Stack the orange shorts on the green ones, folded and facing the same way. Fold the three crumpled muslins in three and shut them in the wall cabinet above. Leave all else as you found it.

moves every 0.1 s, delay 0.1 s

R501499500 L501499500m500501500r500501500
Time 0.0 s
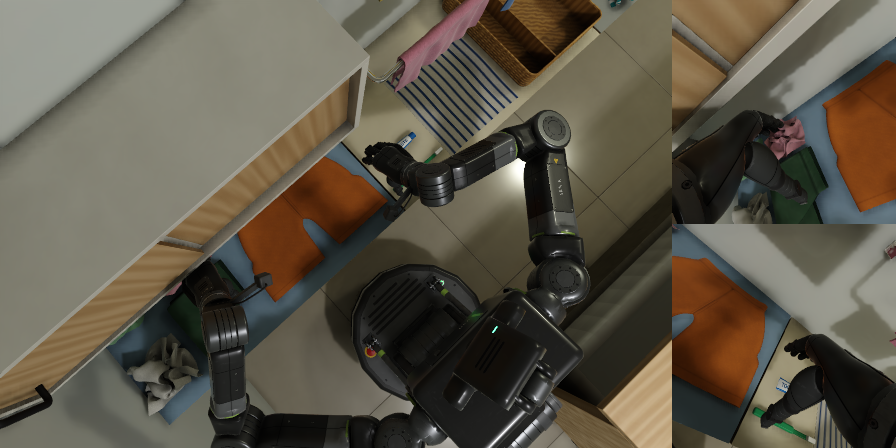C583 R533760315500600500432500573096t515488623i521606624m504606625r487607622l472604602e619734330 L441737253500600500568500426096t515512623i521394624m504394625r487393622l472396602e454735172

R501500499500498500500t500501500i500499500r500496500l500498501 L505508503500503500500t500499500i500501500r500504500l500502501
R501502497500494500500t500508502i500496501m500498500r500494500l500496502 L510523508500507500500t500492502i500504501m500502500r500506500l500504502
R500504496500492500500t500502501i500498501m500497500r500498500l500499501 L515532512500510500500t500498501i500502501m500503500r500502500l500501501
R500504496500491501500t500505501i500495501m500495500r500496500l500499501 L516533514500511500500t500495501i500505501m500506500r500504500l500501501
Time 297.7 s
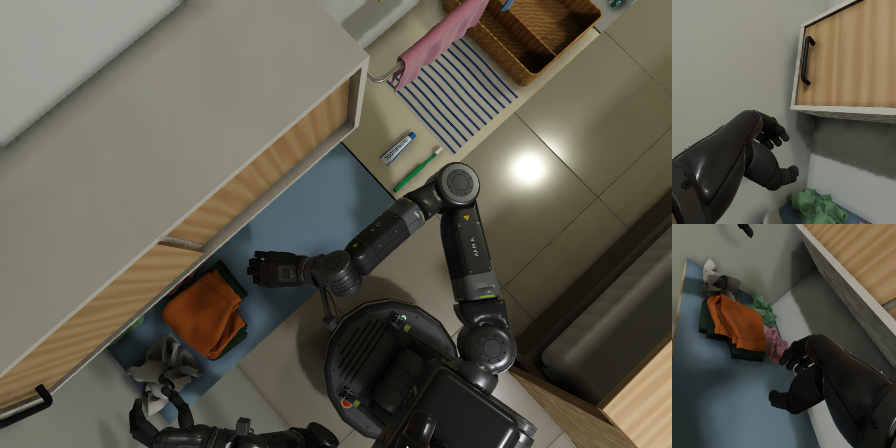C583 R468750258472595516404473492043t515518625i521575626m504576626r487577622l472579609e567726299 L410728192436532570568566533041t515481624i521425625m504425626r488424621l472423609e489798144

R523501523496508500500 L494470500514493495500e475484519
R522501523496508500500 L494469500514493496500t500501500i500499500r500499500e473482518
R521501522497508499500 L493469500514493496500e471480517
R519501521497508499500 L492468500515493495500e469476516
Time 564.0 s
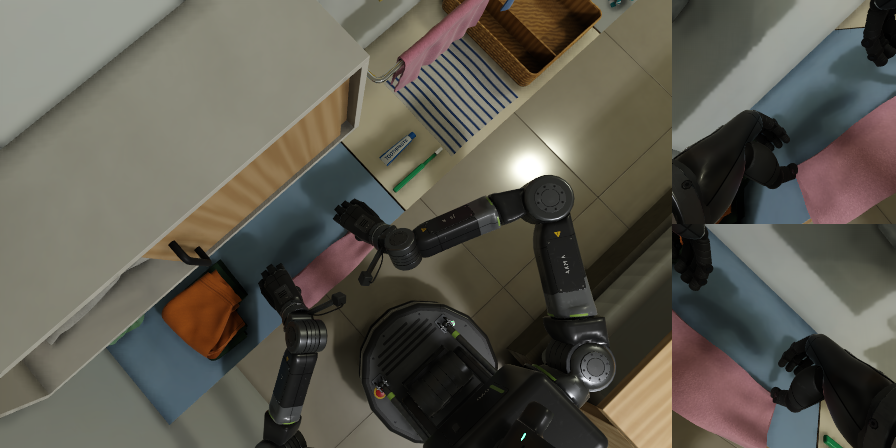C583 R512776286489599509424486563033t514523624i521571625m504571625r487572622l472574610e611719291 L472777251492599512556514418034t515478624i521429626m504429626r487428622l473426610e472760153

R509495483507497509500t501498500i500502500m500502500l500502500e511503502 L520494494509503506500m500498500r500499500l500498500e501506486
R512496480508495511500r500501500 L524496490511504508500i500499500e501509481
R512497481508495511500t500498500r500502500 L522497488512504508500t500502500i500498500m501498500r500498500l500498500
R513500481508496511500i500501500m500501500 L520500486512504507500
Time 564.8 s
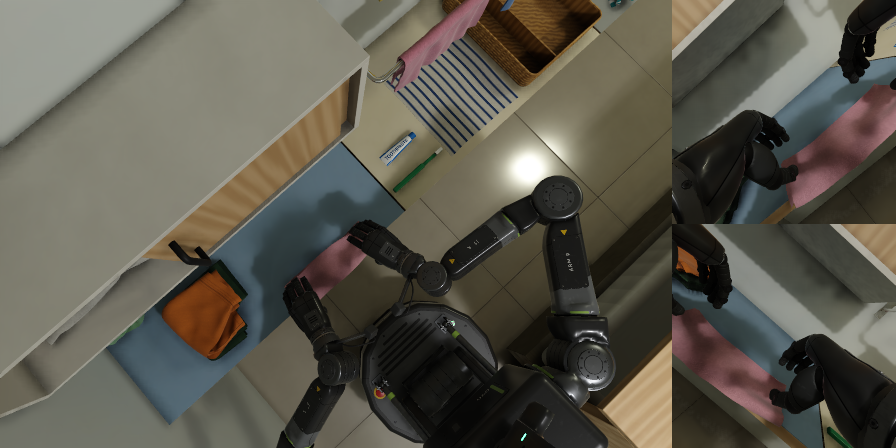C583 R519775274464590525426456551040t515520624i521574625m504574625r487575622l472576610e621728292 L486775245478590538545544422039t515480624i521426626m504426626r487425622l473423610e475768137

R511511488507500510500i500501500r500501500 L510511488510500506500t500502500i500498500m500498500r500499500l500499500
R505514495505500508500t500499500 L505515495508500505500
R500516499504500506500i500501500m500501500l500501500 L501517500506500504500
R499517501503500504500 L499517501504500503500
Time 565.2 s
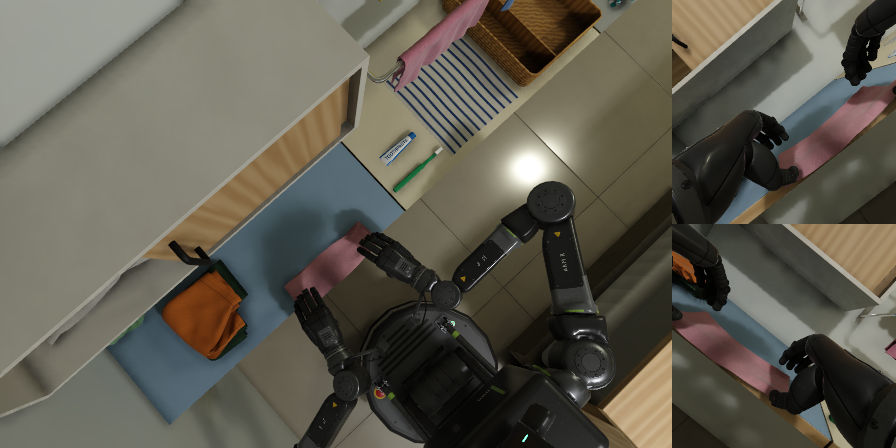C583 R525780268450579535435439545042t515518624i521576625m504576625r487576622l472578610e624738291 L491780239470579553539561431043t515482624i521424625m504424625r487424622l473422610e480774127

R499516502503500503500 L499516501503500502500
R499512502e498507498 L499512501
R499510501t500501500l500499500e497504499 L499510501501500500500t500499500
R499507501i500499500m500499500e498503499 L499507501i500501500m500501500
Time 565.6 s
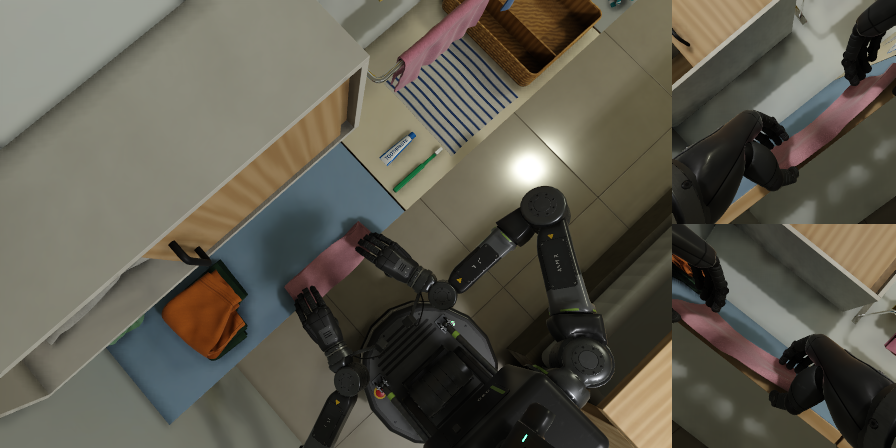C583 R524786269447576538438434543043t515518624i521576625m504576625r487576622l472579610e623743289 L491786239467576556537565434044t515482624i521424625m504424625r487424622l473422610e484778124

R499506501e499503499 L499506501
Re499501499 L499502501
R500501500 L500501500
hold
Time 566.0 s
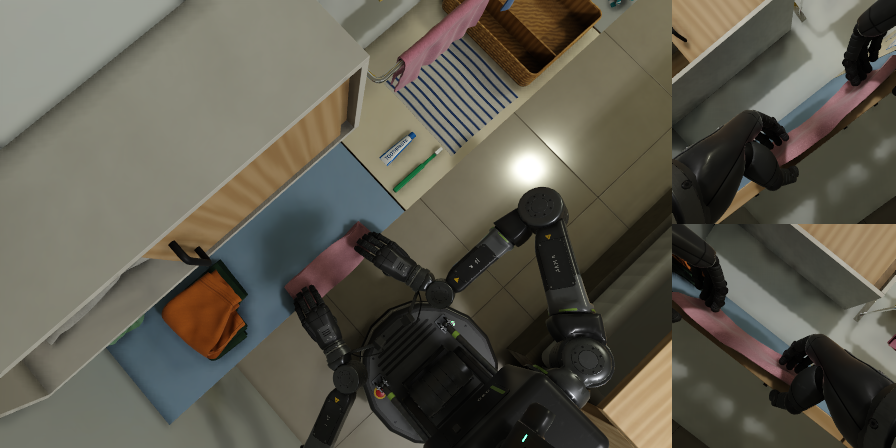C583 R524789269446575538438434543042t515519624i521575625m504576625r487576622l472578610e623744289 L490790240467576557537565434042t515482624i521424625m504424625r487424622l473422610e485778123

hold
R500501500t500502500i500498500m500498500r500497500l501499500 L500501500t500498500i500502500m500502500r500503500l500501500
R499503500t500505500m500499500r500495500l501496500 L500502501t501496500i500503500m500501500r500505500l500505500
R499502500t500502500m500498500r500498500l500500499 L500501501t500499500i500502500m500502500r500502500l500500499
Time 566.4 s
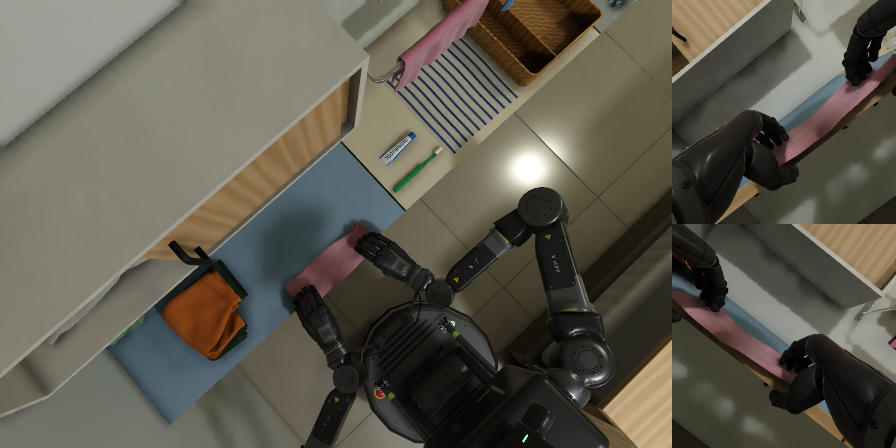C583 R524790270446575538438434543041t515519624i521575625m504575625r487576622l472577610e623744289 L490790240467576557537565434041t515481624i521425625m504425625r487424622l473422610e485778123

R499499500t500504500i500495500m500495500r500496500l500497500 L500499501t500497500i500502500r500504500l500504500
R499497501t500503500l500496500 L499497501t501488498i500507499m500504499l500504500
R499496501t500504500i500495500m500495500r500495500l500495500 L499497502t500496500i500505500m500504500r500505500
R499496501499500499500i500499500m500499500r500495500l500494500 L499497502499500499500t500498500i500504500m500505500l500504500
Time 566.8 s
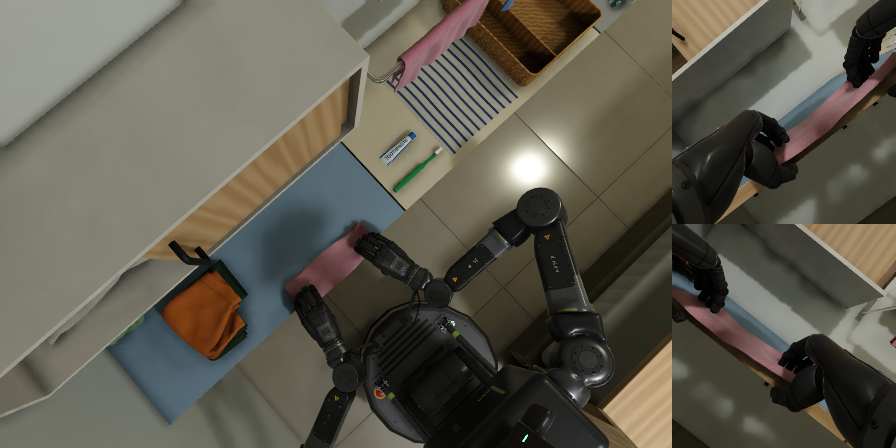C583 R523791270446576538438434543031t515524624i521570625m504570625r487570622l473573609e622745289 L489791241467576557537565434032t515475624i521429625m504428625r487430622l473427609e485778124

R499496501497500497500t500509498i500496499m500497499r500495500l500494500 L500496501497500498500t499500501i500503500m500504500r500504500l500505500
R499496501497500495500t500501500i500498500m500498500r500498500l500498500 L500495501495500497500i500503500m500505500
R499496500497500495500t500503500i500496500m500495500r500497500l500497500 L500496501494500497500t500497500i500504500m500504500r500504500l500504500e490491509
R498495500496500495500t500501501 L499496502494500497500t500499500i500501500m499500500r500504500l500504500e490491510
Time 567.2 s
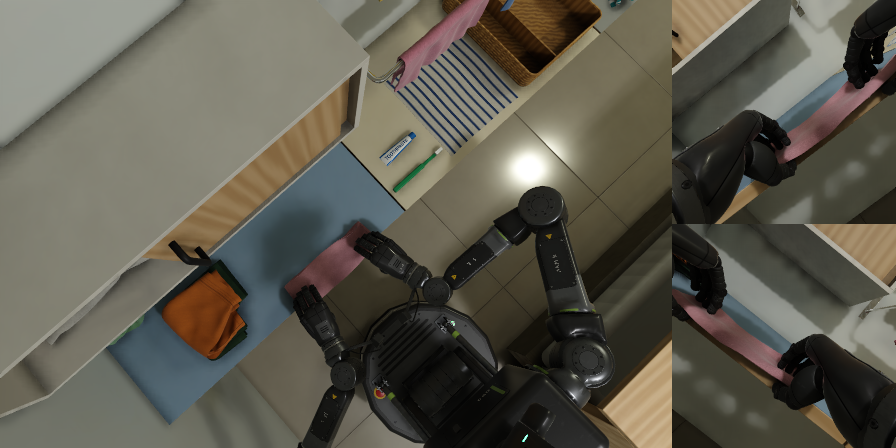C583 R522790271450579536435438545022t515530623i521566625m504567625r487565622l472567609e622743289 L489790242469579553539562432023t515472624i521435625m504434625r487434622l473432609e483777126

R498495501496500494500t500503500i500496500m500495500r500497500l500497500 L499496501494500497500t501487496i500506498m500502499r500505500l500505500
R499495501496500494500t500501500i500499500m500499500r500496500l500496500 L500495501494500496500t502476492i499512496m500506498
R499496500496500494500t501511497i500495499m500497499r500495500l500495500 L500495501494500496500t502476491i499512496
R499496500496500494500t502520493i499490497m500495498e495487503 L498494502494500497500t501486495i500506498r500501500l499501500
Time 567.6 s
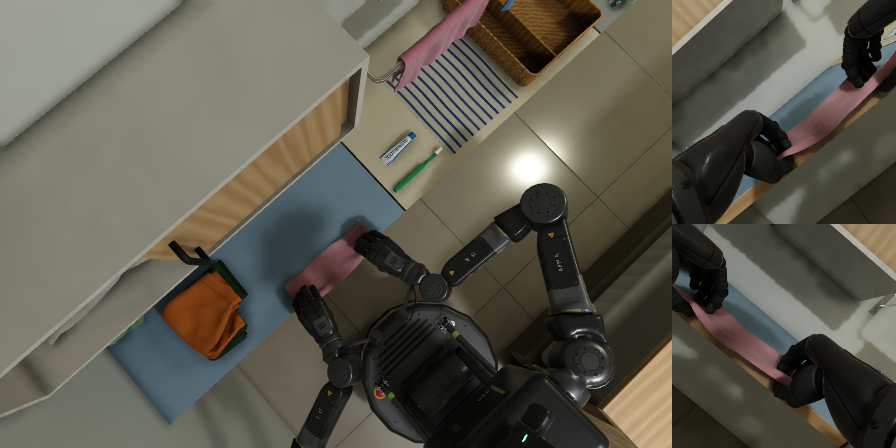C583 R522788271456585531430447548016t515531624i521563625m504562625r487561622l472564609e621739290 L489789242474585546542553426008t516462622i521442623m504437624r487440622l473438609e480774130

R499496501496500494500t503526489i499486495m501493497 L497495502494500497500t500493498i500502500m500501500r500502500l499502500
R499494501496500494500t502519491i499489496m501493498r500498500l500498500 L497494502494500497500t500498500i500499501m500499501l500503500
R499492501496500495500t502514494i500491497m500496499 L498492502495500497500t499502501i500498501r500502500
R499493500t501510496i500492497m500497499r500498500l500498500 L499493502497500499500t499500501r500502500l500502500
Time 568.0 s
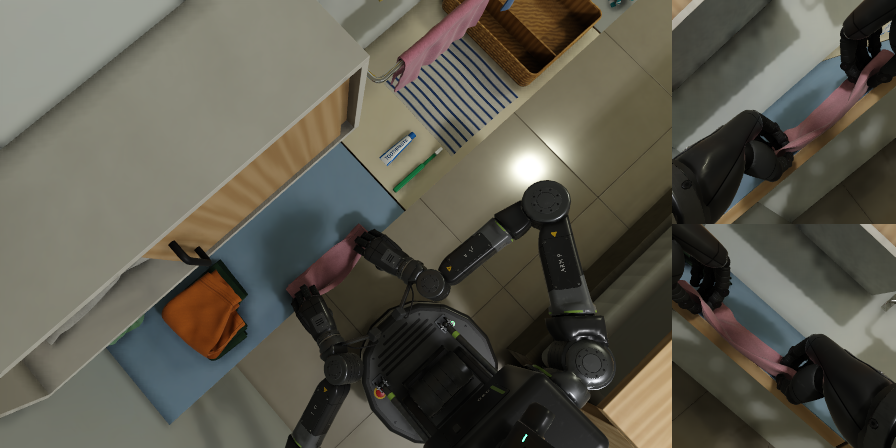C583 R521787271464590525426456551000t516544620i520557624m505558623r487557622l472560609e619734291 L489787242479590538544544422003t516460622i520444623m504441624r487442622l472440609e478772134

R500496500t500503500i500496499m500499500r500498500 L500495501
Ri500495499m500498500l500498500 Lt500498499i500501500m500501500r500502500
L501498500500500500500t500496499i500502500l500501500
Rt500505498m500497499r500498500l500498500 Lt500496499i500503500m500502500
